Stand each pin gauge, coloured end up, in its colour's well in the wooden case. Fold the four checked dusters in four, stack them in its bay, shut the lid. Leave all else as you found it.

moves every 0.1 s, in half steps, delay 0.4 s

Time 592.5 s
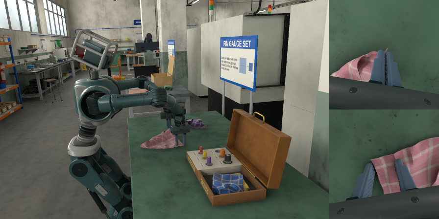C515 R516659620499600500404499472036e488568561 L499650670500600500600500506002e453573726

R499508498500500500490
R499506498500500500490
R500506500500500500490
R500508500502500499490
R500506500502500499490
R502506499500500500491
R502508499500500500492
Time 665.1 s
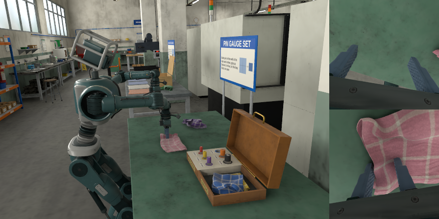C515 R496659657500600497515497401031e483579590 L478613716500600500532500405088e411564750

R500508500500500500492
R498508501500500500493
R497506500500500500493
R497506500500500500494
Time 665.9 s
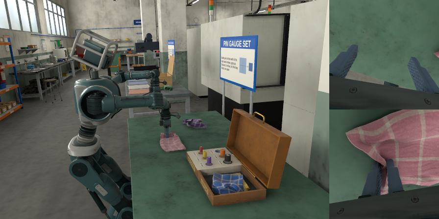C515 R496659657501600496515496401012e483579590 L478613716500600500532500405088e411564750

hold
R499506498501500502510
R499504498501500502509
R499502498
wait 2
R498488504500502500540
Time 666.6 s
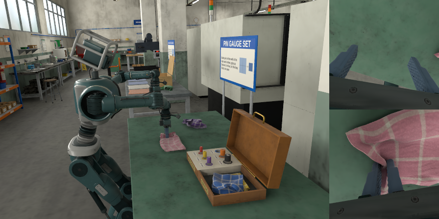C515 R496659657500600496516496401019e483579590 L478613716500600500532500405088e411564750

R497476507500502500540
R497468510500500500540
R497468510
R498468511499500498500
R500470510
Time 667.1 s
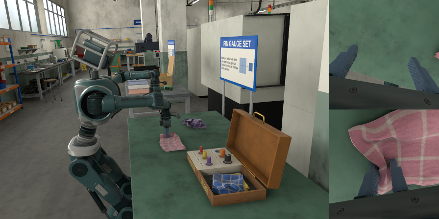C515 R496658657500600496515496401026e483577590 L478613716500600500532500405088e411564750

R499482506
hold
hold
R508512497500500500494
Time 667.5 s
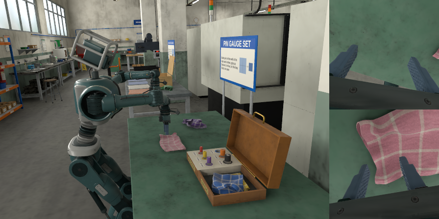C515 R495650659501600496515496401061e483574591 L478613716500600500532500405088e411564750

R514526495
R510530498
R504528499
R500524500
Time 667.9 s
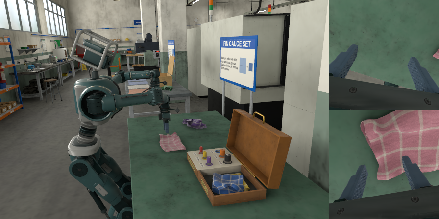C515 R495650660501600496515496401060e483574591 L478613716500600500532500405088e411564750

R500524500
R500516500
hold
hold
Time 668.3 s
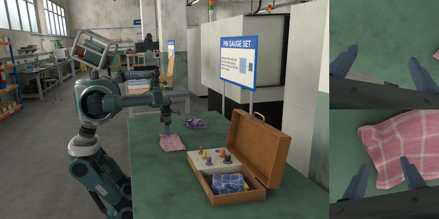C515 R497656659501600495515495401055e482578592 L478613716500600500532500405088e411564750

hold
hold
R500504500
R500506500
R500508500
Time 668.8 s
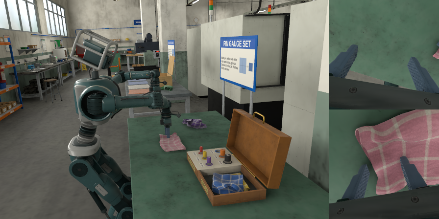C515 R497658659501600496515495401055e482579592 L478613716500600500532500405088e411564750

R500508500
R500508500
R500508500
hold
hold
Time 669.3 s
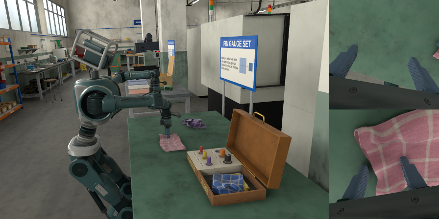C515 R497660659501600495515495401055e482580592 L478613716500600500532500405088e411564750

hold
R500508500498500501460
R500508500498500501460
R500506497498500501460
R500506497500500500490
R500506500500500500490
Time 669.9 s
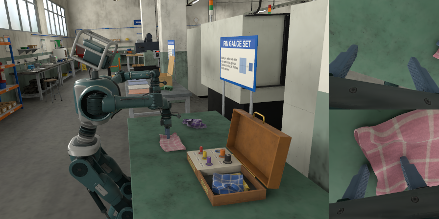C515 R497660659501600496515496401052e482580592 L478613716500600500532500405088e411564750

R498506501500500500490
R499506498500500500490
R500508500500500500490
R500508500500500500490
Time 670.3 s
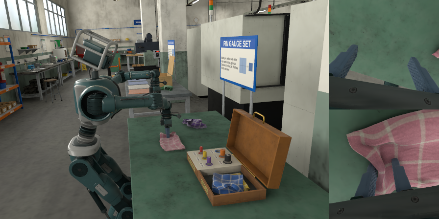C515 R497660659500600496515496401029e482580592 L478613716500600500532500405088e411564750

R498508501501500502492
R498506501501500502495
hold
R499508498
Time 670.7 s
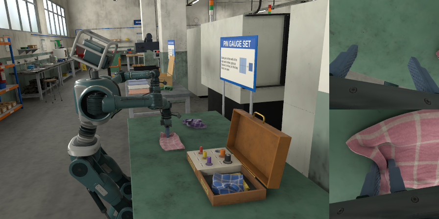C515 R497659659501600495515495401010e482580593 L478613716500600500532500405088e411564750

hold
hold
R499506498500500500490
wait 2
R499508498
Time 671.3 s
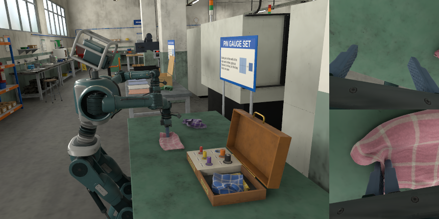C515 R497659659500600496515496401004e482580592 L478613716500600500532500405088e411564750

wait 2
R499504498
R499502498
R499500498
R499496498
R500484497
R503472493503500500500
R503468490
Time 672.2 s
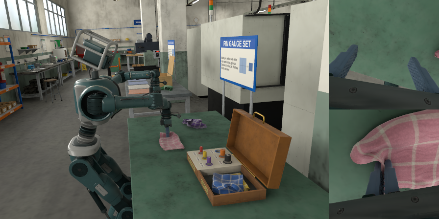C515 R497659659500600496515496401004e482580592 L478613716500600500532500405088e411564750

R502468489504500502500
R500468490504500502500
R502468489504500499500
R502470486
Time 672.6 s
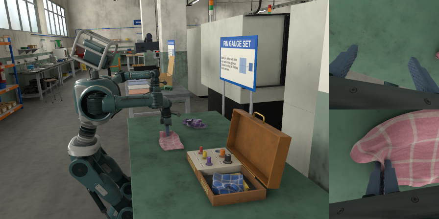C515 R497655658500600497515497401004e483577589 L478613716500600500532500405088e411564750

R503472483
R502472479
R504472478
R504470478
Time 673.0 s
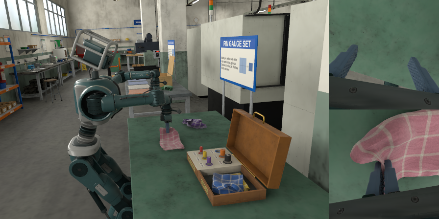C515 R497649655500600500515500401004e485572584 L478613716500600500532500405088e411564750

R504470478
R504470478
R505472479
R502484486
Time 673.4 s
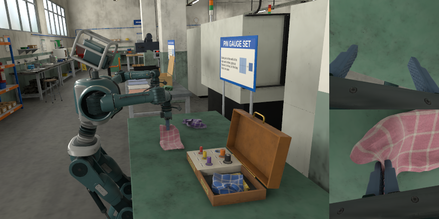C515 R498642650500600500515500401004e486568579 L478613716500600500532500405088e411564750

hold
hold
hold
R501478484 L492500489501502502522
